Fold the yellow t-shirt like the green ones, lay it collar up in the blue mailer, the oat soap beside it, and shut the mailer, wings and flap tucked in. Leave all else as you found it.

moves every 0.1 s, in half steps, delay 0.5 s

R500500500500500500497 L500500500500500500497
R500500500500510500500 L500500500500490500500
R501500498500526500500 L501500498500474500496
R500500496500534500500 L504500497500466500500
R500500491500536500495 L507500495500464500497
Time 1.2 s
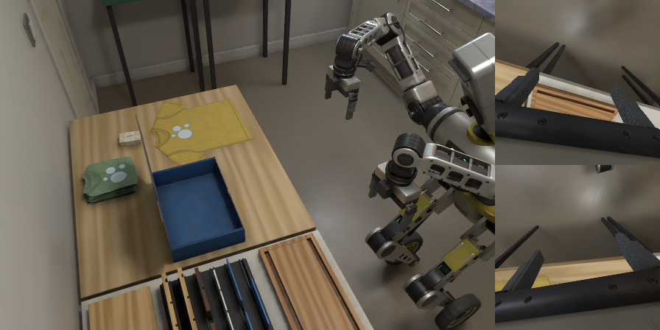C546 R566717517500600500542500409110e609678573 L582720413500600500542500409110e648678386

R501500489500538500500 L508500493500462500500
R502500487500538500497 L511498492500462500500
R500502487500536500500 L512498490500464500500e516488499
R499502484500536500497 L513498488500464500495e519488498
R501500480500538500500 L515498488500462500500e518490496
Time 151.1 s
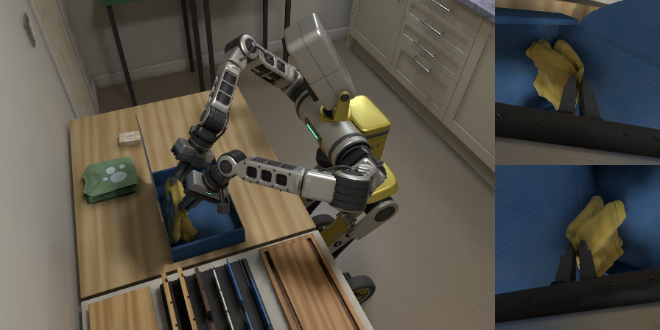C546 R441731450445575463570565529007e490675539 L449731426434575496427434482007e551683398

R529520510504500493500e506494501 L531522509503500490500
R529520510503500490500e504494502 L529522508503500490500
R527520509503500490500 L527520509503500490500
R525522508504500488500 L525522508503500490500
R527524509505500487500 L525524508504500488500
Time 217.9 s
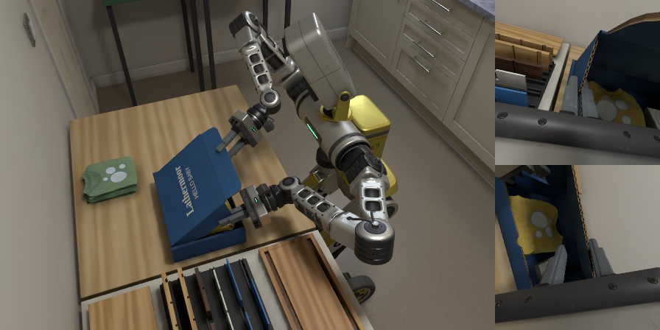C546 R474719466433540437459410487035e492670564 L473738419408523468467499594003e565706381

R498522499
R498522499 L500498500503500499506
R496522498
R495522497
R495520497
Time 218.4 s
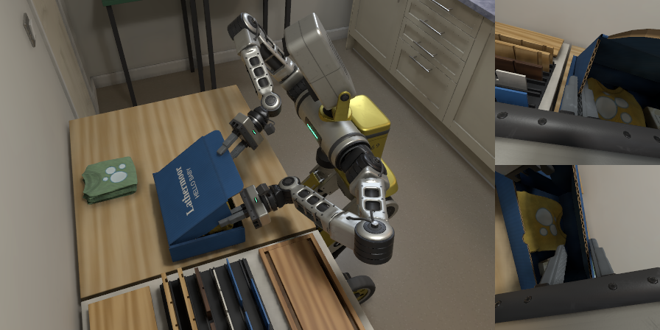C546 R475722466433539437459410487035e490672563 L473738419408523467466499594003e565706381

R495518497
R494518499
R494518499
R492518498
R492518498e499500493
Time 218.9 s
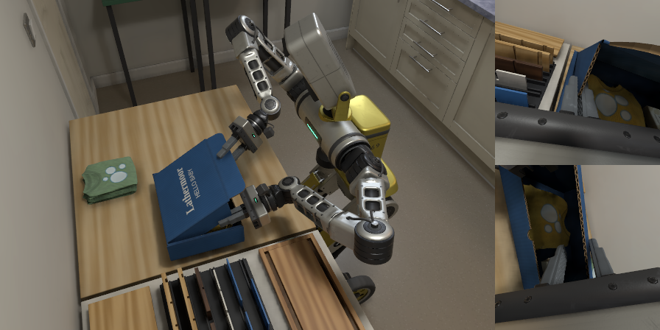C546 R474725465433539437459410487035e489673562 L473738419408523467466499594003e565706381

R492516498e499500493
R495514497
R495514497
R495514497
R495514497
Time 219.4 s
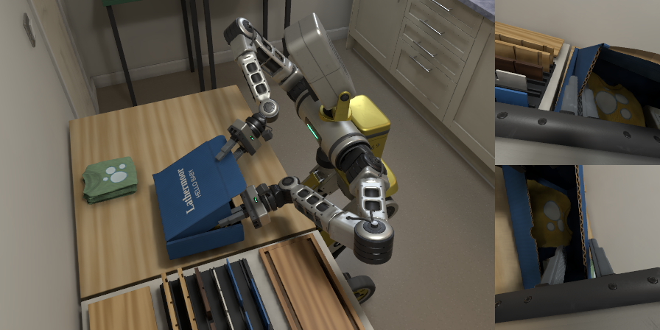C546 R472727465433539437459410487035e488674561 L473738419408523467466499594003e564706381

hold
hold
hold
R500510500
R500508500
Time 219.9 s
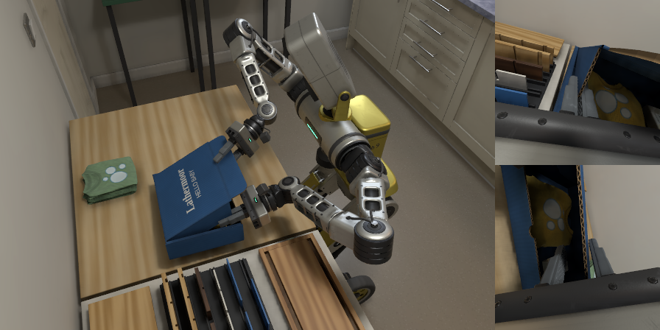C546 R471728465433539437459410487035e487675560 L473738419408523467466499594003e564706381

R500506500
R500504500
R500500500
R500498500
R500494500
R500490500
R500488500
R500486500
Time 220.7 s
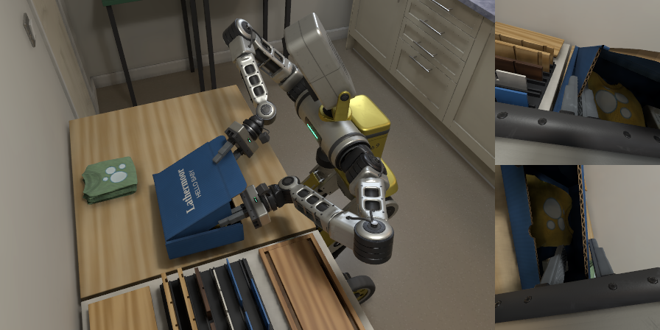C546 R471728465433540437459410486035e487674561 L473737419408523467466499594003e564706381

R500486500
R500486500
R502486501
R502486501
R500486500
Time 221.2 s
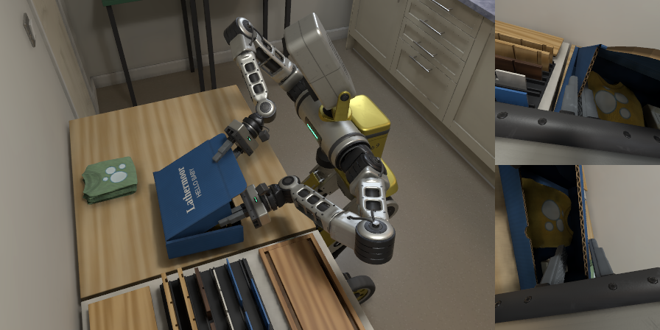C546 R471726465433541438458410486034e488673562 L473737419408524468467498594003e565706381

R500486500
R500486500e512492504
R500486500
R500486500
R500486500
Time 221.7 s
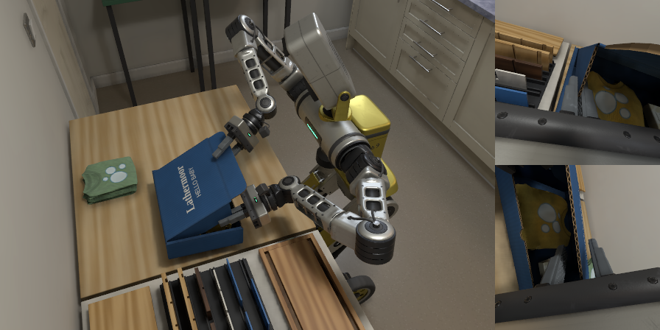C546 R471722465433541438458410486034e490672563 L473737419408524468467498594003e565706381

R500490500
R500490500
R500490500
R500490500
R500492500
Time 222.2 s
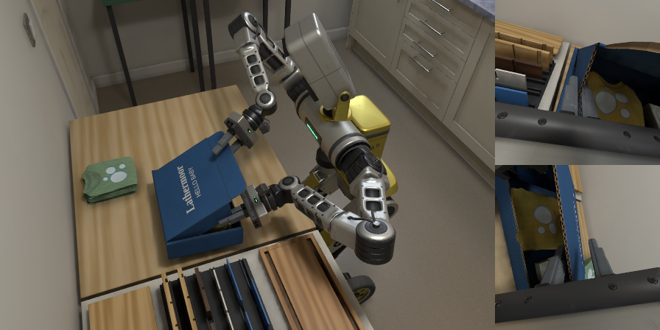C546 R471718465433541438458410486034e492671565 L473738419408524468467498594003e565706381

R500494500
R500496500
hold
hold
hold
